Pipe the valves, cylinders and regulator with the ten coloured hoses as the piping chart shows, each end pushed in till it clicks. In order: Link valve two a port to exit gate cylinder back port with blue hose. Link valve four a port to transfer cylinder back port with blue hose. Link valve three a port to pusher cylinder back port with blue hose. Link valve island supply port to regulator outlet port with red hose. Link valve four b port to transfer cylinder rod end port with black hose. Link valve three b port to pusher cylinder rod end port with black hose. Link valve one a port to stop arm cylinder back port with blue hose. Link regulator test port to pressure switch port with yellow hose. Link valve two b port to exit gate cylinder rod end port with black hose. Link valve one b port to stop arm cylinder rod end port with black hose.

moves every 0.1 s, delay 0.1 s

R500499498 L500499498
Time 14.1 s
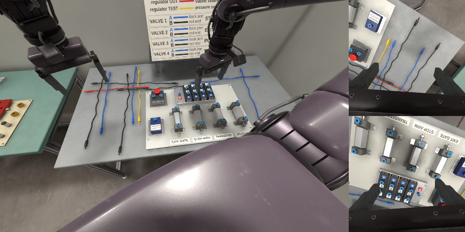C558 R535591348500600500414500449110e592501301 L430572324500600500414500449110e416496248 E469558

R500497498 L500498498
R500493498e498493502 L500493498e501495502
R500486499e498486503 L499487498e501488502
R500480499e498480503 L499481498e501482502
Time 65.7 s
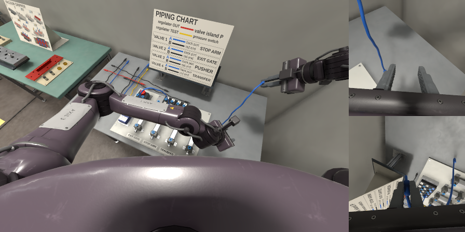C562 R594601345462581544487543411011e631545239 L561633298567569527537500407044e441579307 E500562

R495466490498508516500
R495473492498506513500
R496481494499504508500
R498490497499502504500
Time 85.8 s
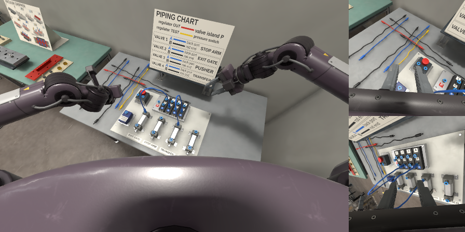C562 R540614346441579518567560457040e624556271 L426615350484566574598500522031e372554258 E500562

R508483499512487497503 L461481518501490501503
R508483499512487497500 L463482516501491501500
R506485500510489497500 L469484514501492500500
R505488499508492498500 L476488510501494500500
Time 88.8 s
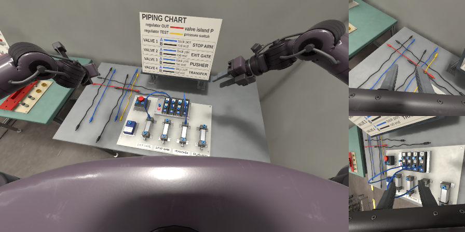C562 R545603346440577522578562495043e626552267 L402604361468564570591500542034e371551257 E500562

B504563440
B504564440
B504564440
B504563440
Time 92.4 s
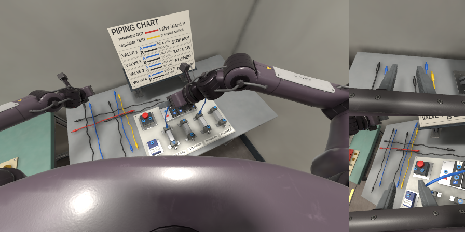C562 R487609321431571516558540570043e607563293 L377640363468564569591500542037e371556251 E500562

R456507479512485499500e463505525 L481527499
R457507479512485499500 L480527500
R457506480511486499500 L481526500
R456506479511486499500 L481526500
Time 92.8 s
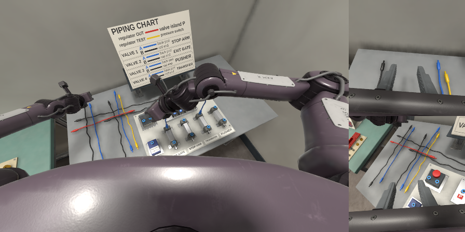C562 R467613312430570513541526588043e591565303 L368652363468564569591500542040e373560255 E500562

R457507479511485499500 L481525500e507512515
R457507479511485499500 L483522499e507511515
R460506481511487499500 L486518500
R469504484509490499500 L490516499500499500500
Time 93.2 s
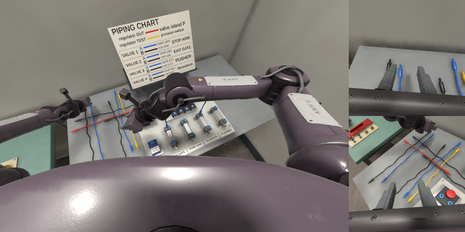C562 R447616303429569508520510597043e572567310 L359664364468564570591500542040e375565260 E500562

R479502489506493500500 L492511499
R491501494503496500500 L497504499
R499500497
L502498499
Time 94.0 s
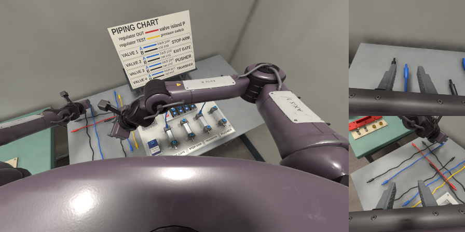C562 R437618298428570507509500600043e560567311 L355669364468564569591500543040e377568262 E500562

L498521508501496500480
L499524509501496500500
L499522506500497501500
L499517503
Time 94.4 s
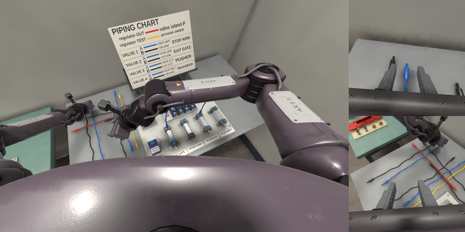C562 R437618298429570507509500600043e560567311 L354677367465564568589499546040e382575268 E500562

L500514499500499500500
L500509498
L501505498
L501501499
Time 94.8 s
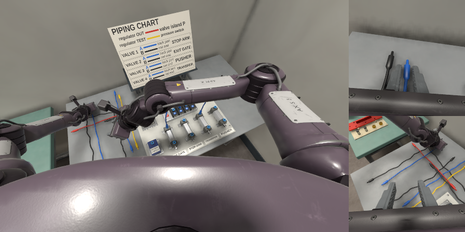C562 R437618298429570507509500600043e560567311 L354684368463564567588500548020e386580271 E500562

hold
hold
L501501499500500500480
hold
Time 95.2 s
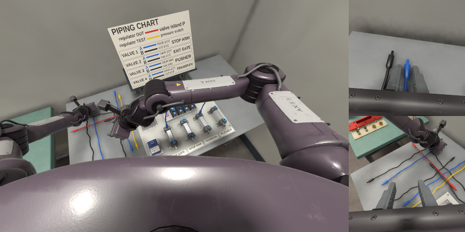C562 R437618299428570507509500600043e560567312 L353684368463564568588500548020e386581272 E500562

hold
hold
hold
hold
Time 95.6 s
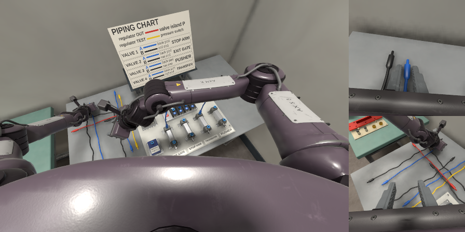C562 R437618299428570507509500600043e560567312 L353684368463563568588500548013e386581272 E500562

hold
hold
L504492497499499496500
L506481493498496491500
L507468490498493488500
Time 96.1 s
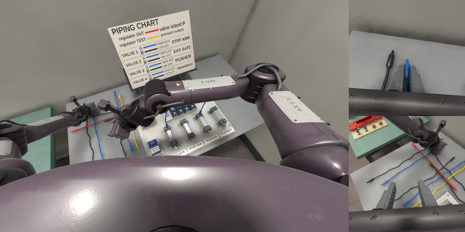C562 R437618299428570507509500600043e560567311 L353684368463564567588499548011e385580271 E500562

L511462487497492485500
L515460487497492484500
L518463487497492483500
L519466488497491483500
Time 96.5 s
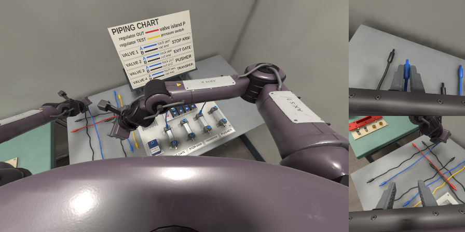C562 R437618298428570507509500600043e560567311 L358669363471574561579483559011e377567262 E500562

L519466488497491483500
L520466488497491483500
L520466487497491483500
L520465487497492483500
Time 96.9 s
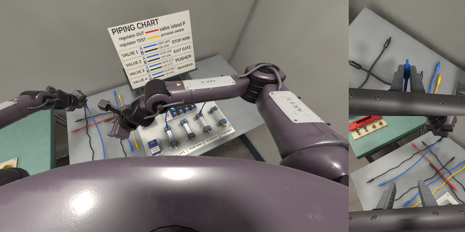C562 R437618298428570507509500600043e560567311 L366655357483582555564467569011e372558254 E500562

L520465488497492484500
L520466488497491484500
L520466488497491483500
L520465488497491483500
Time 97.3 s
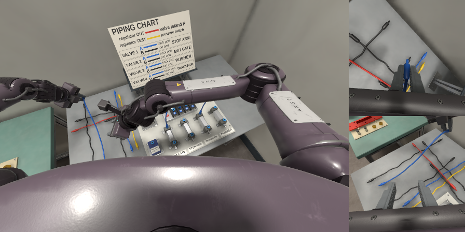C562 R437618298428570507509500600043e560567311 L375640353497586550545456578011e371552247 E500562

L521465488497491483500
L521465488497492483500
L520464488497492483500
L520464488497491483500
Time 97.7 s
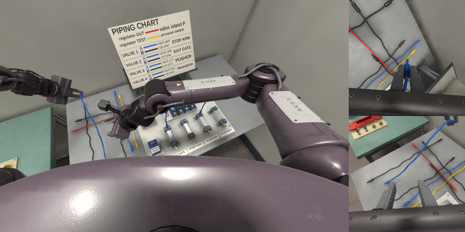C562 R437618298428570507509500600043e560567311 L382627348511587548525451584011e370548241 E500562

L521465488497491483500
L521464489497492483500
L520464489497492483500
L520464488497492483500e500500490
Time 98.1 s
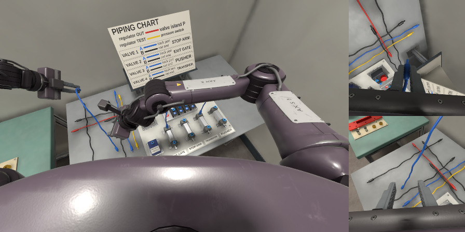C562 R437618298428570507509500600043e560567311 L391611343528584547498452588011e370545236 E500562

L520465488497492483500
L520465489497492483500
L519467489497492484500
L515473491498494488500
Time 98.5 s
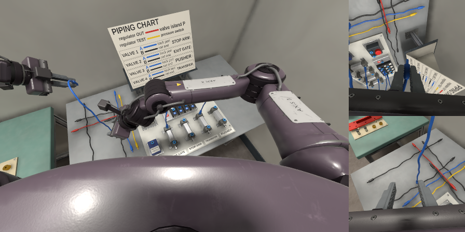C562 R437618299428570507509500600043e560567311 L400595339543577548475459588011e371544229 E500562

L511480494499496492500
L506489497499498495500
hold
hold
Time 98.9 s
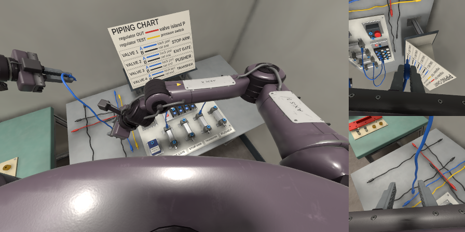C562 R437618299428570507509500600043e560567312 L404587336549572549464465587011e371543226 E500562

hold
L502499498
L502499498
hold
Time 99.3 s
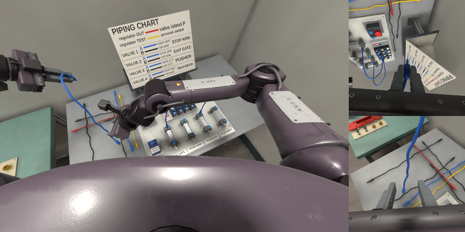C562 R437618299429570507509500600043e560567311 L404587336550572549464466587011e371543226 E500562

hold
hold
hold
hold
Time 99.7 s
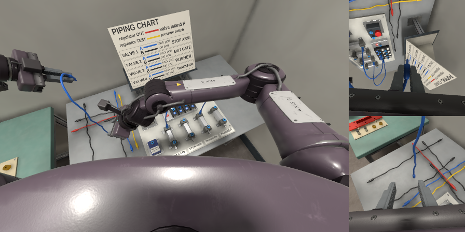C562 R437618299428570507509500600043e560567311 L404587336550572549464466587011e371543226 E500562

hold
hold
hold
hold
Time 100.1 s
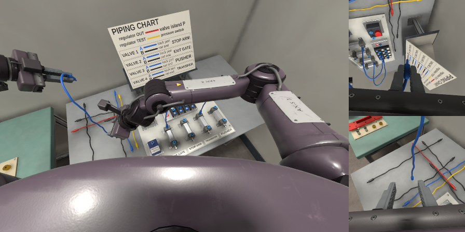C562 R437618299428570507509500600043e560567311 L404587336550572549464466587011e371543226 E500562

hold
hold
hold
hold
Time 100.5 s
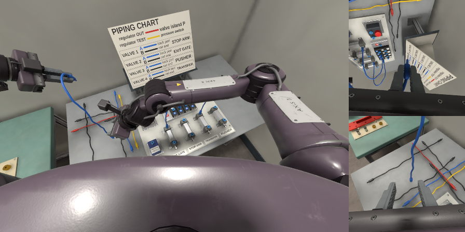C562 R437618299428570507509500600043e560567311 L404587336550572549464466587011e371543226 E500562

hold
hold
hold
hold
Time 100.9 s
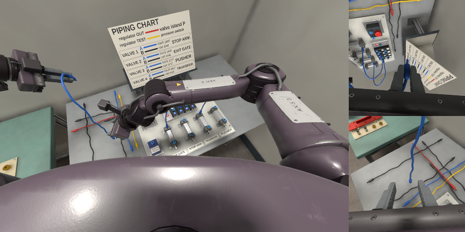C562 R437618299428570507509500600043e560567311 L404587336550572549464466587011e371543226 E500562

hold
hold
R497511500500502500500
R493525500500504500500
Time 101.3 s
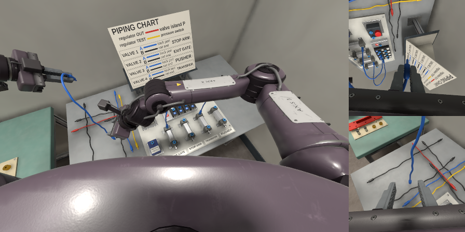C562 R437618299428570507509500600043e560567311 L404587336550572549464466587011e371543226 E500562

R489537501500506500500
R487545501500508501500
R486550501500509501500
R486551502500509500500
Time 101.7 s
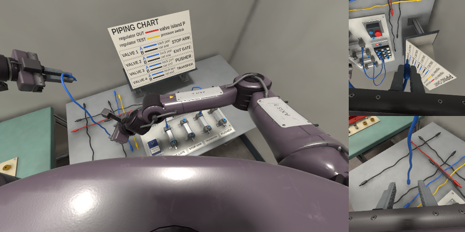C562 R433630299429570511516500599043e555575309 L404587336550572549464466587011e371543226 E500562

R486549502500508500500
R487547502501508501500
R490537501501507501500
R493525500500505500500
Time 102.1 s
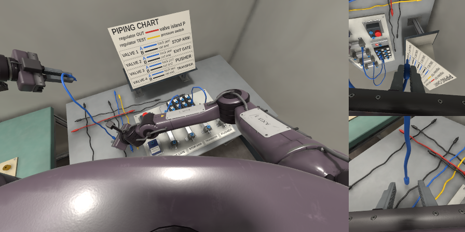C562 R425655301431570521530500595043e546585303 L404587336550572549464466587011e371543226 E500562

R497512500
hold
hold
hold
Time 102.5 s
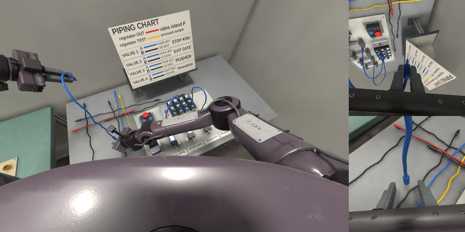C562 R423662301433570524534500594043e543589300 L404587336550572549464466587011e371543226 E500562

hold
R501499499
R502499499
hold
hold
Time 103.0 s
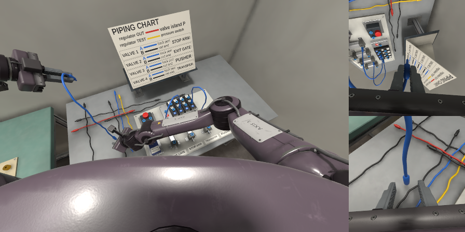C562 R424662301432570524534500594043e543589300 L404587336550572549464466587011e371543226 E500562

hold
hold
hold
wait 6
R496499501500500500494
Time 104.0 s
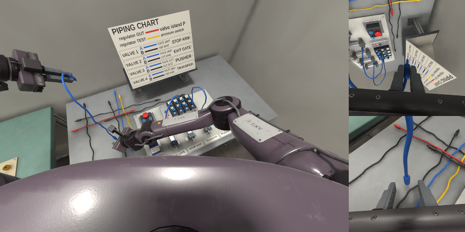C562 R423662301432570524534500594043e543589300 L404587336550572549464466587011e371543226 E500562

R491498503500500500489
R490498503
R492498502
hold
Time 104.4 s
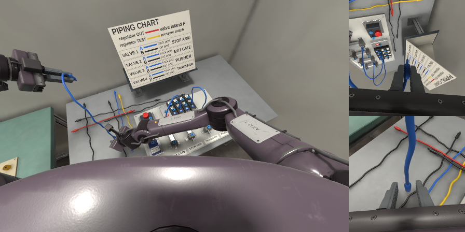C562 R420662302432570524534501594032e540589299 L404587336550572549464466587011e371543226 E500562

R500499500
hold
R501499499501500501468
hold
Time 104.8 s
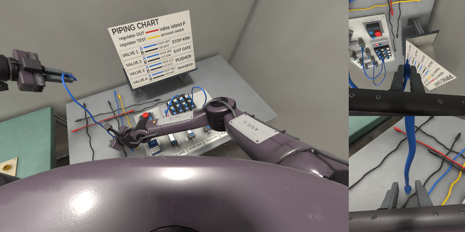C562 R419662303432570524534500594025e539588299 L404587336550572549464466587011e371543226 E500562

R501499499500500500500
hold
hold
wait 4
R513497495500498500500 L510501500500497499500
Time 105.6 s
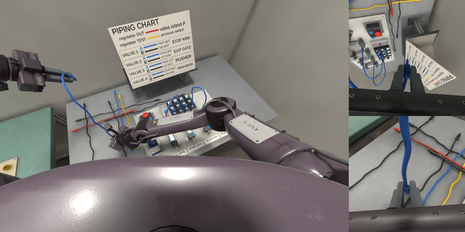C562 R419662303432569524534500594011e539588299 L404587336550572549464466587011e371543226 E500562

R527494490500495500500 L520503502499493499500
R541492487500493501500 L530504504498491498500
R549490484500492501500 L536505506498490497500
R552490482500491501500 L538507507498488497500
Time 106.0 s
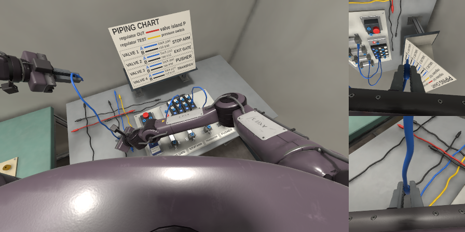C562 R429660300431569520528500596011e550586303 L412589338547572552456468584011e372544226 E500562

R552490482500491501500 L538508507498487497500
R551490482500491500500 L538508506498487497500
R551490481500491500500 L539508506497487496500
R552490481500491501500 L539508507497487496500
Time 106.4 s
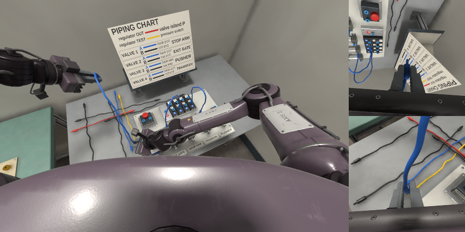C562 R451655292428569511515500599011e570579306 L427592342540571558439473575011e370545232 E500562

R552490483500491501500 L540507507498488497500
R553491486500491501500 L541507506498488497500
R554492491500492501500e550480478 L540508506497487497500
R554494500500494500500e551483470 L539508506497487497500e513509553
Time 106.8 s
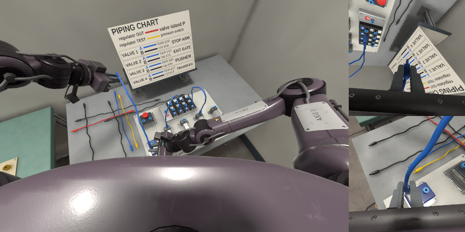C562 R474651286427568502502500600011e592570302 L444596345532572562425480563011e370549249 E500562

R553496509e549486463 L539508506497487497500e519507556
R552499516500498500500e543486461 L539508507498487497500e525507557
R551500520e534482466 L539509506498487497500
R551500522e527483468 L539509506497487497500
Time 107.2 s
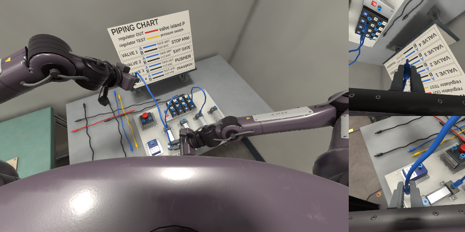C562 R497649289426568497497500600011e613564286 L461600349523573564413486547011e378553272 E500562

R550500522e524488466 L539509506497488497500
R550500523e519492468 L539510505498489497500e544496545
R550500522e514490474 L538512504498490497500e543487539
R550500521e510490480 L537513505498491497500e545487532
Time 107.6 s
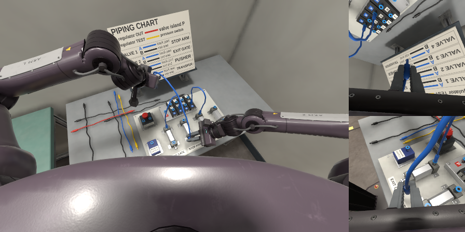C562 R519649299426568497496500600011e624557271 L478605352515575565405492531011e395554294 E500562

R549499522500500500500e507491485 L536515505498492498500e545491529
R547498524500501500500 L535517505499493498500e545492523
R546497526500503500500 L535517505499494498500e543499519
R543493530500505500500 L534518505499495498500e541508513
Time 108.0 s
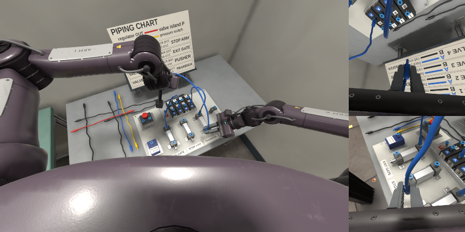C562 R540649310426567498497500600011e627553263 L494612355509576565402495519011e415549307 E500562

R539489535500508500500 L532520504499496498500e538512509
R536486539500510500500e500496501 L530523504499496499500e536514507
R534484540500512500500 L528525504500496499500e533519504
R532483542501513499500 L522530503500497499500e526522500
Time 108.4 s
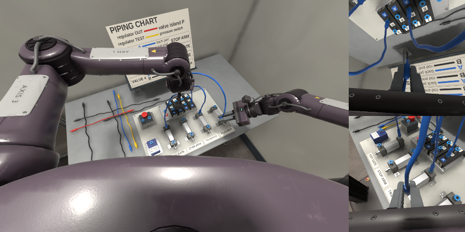C562 R558644325426567506508501600011e628551259 L509620358506577564401497512011e432552312 E500562

R531486542500513499500 L514537501500498499500
R524491545500512500500 L508538500e508529495
R512502545500511500500 L503539499500500499500
R490517535501508499500 L499537499
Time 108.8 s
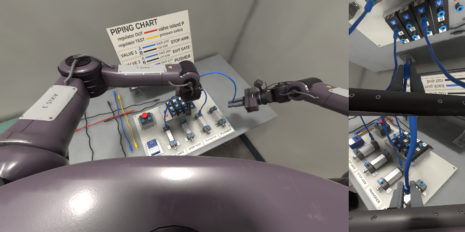C562 R572640345428567519527501596011e626551263 L516636359504577564400498508011e440564311 E500562

R472528523501504499500 L498532499
R470531512 L498527498
R477528506 L499522498
R488524501 L500517498
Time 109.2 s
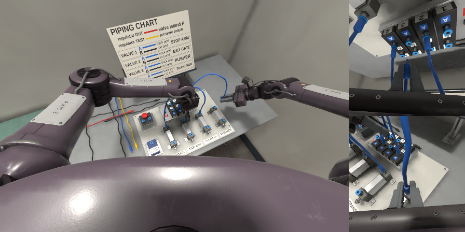C562 R564650356430567524534501594011e621556274 L517651359504577563400499508011e441570309 E500562

R495519499 L500514498
R498511498 L498508498e505500500
hold
hold
